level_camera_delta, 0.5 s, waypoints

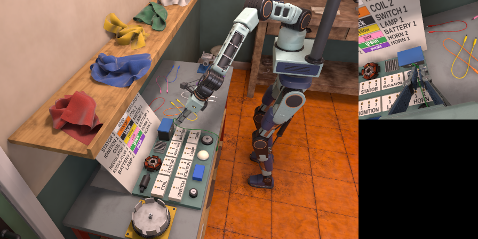R -27 816 926, -50 85 13, 25 0 97, 8. Base. Camera 1721, -2 66 75, 100 3 0

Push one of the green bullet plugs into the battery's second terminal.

R500500500500500500497 B500500500
